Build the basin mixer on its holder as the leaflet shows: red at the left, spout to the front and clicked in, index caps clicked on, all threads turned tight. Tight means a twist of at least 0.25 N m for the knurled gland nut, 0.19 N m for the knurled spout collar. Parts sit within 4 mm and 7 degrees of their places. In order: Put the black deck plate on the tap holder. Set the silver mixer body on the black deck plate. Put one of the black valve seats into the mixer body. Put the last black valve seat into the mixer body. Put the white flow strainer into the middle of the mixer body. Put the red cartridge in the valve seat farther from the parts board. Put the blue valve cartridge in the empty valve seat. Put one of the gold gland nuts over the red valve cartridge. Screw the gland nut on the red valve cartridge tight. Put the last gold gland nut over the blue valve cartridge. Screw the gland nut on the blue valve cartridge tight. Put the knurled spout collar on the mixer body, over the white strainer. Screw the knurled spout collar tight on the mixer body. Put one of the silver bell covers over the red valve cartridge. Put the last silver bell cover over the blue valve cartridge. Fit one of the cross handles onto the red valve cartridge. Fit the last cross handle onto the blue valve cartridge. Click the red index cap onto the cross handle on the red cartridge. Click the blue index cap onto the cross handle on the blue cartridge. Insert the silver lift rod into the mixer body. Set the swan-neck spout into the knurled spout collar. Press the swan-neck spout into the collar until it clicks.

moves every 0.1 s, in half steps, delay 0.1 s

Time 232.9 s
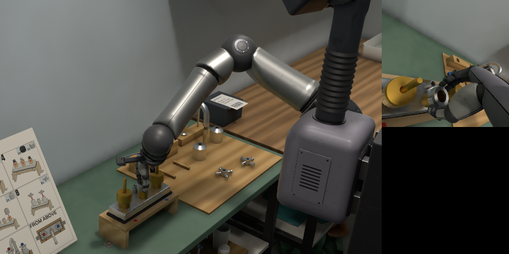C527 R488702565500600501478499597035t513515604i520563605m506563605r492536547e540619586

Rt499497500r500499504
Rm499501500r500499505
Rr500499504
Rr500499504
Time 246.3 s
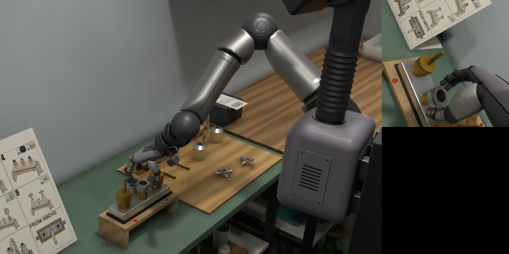C527 R488702565501600500401501516043t513511605i520567605m506567605r491534555e553607597

R498494499497360503500e480462410
R497492497497360503500
R501492498499356502500
R504498501500350497500e447546467
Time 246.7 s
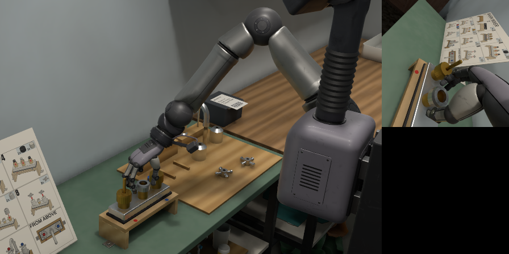C527 R487702565499600500418499443043t513511605i520567605m506567605r491534555e553602588

R506500502501348496500t500501500i500499500m500499500
R506500502501346496500t500505500i500495500m500495500
R506500499501348498500
R506500499500376497500t500505500i500495500m500495500e452574477
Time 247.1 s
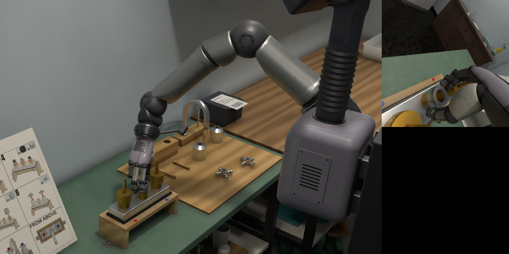C527 R487702565499600500486500401041t513512605i520566605m506566605r491534555e544611584

R504498501500422497500t500505500i500495500m500495500
R503498500t500505500i500495500m500495500
R503498500500488500500t500505500i500498500m499500500
Rt500504499i500498499m500498499
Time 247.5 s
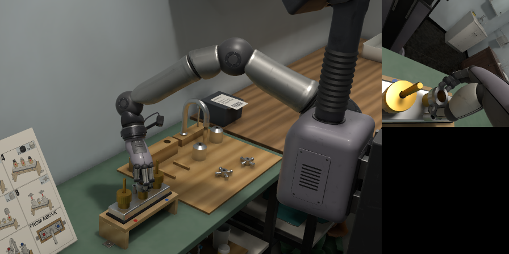C527 R488702565500600500538500408030t513517605i520561606m505560605r491534555e538620581

Rt500512497i499494499m500494498r500500498
R501498498500528500500t501518495i499491498m500490497
R501498498500574500500t501519495i499490498m500490497r500500497
R501498498500616500500t502520494i499489497m500489496e545432521
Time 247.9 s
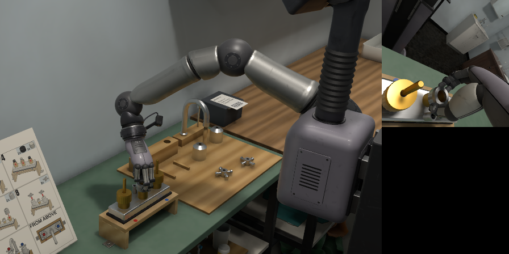C527 R488702565500600500538500407028t513519604i520560605m505560605r491534554e538620581

R501498498500642500500m500489497r500500498
R501496498500650500500r500500498
R500496497500654500500i498490498r500500498e560428512
R500496500500648500500
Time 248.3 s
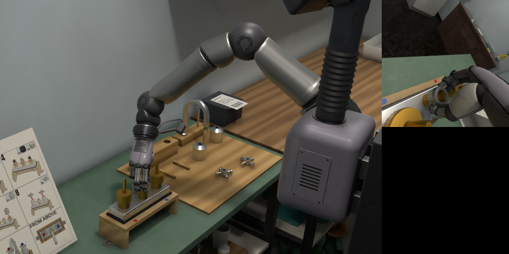C527 R488702565500600500473500404027t513519604i521559605m505559605r491534551e546609585

R500498500500642500500i498491498m500491497r500501498
R503500500501636498500e544506589
R504500501503640497500
R503498503501646498500r500501498
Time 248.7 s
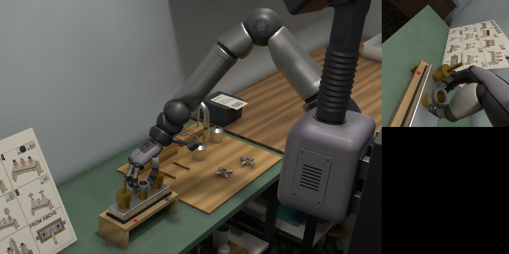C527 R487702565499600500413499451027t513518604i520558605m505558605r491535549e554603591

R502496501502650501500
R502496501502652501500
R500496500502654501500
R502496501502654501500
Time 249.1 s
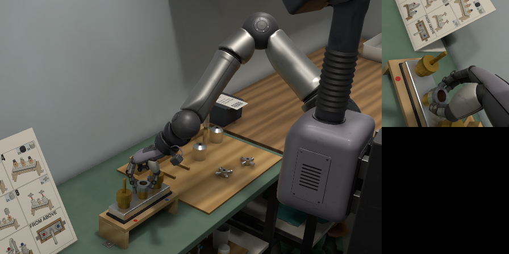C527 R488702565501600500404501528027t513519604i520559605m506560605r491536547e552608596

R502496501502654501500e440536421
R503496500503640500500t501513497i499493499m500493498
R503496500503598500500t500503500i500499500m500499500
R504496498503554500500t500499500i500501500m500501500
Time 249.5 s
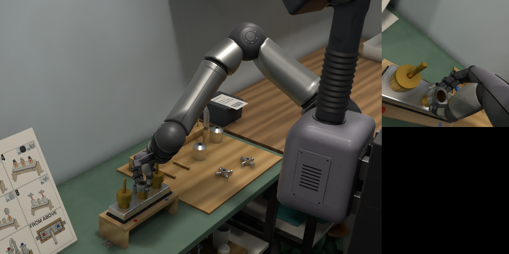C527 R487702565500600499455501589027t513519604i520559605m506559605r491536547e543612584

Rt500498500i500503500m500503500
Rt500497500i500504500m500504500
Rt500496500i500505500m500505500r500500501
Rt500494500i499506500m500506500r500499504
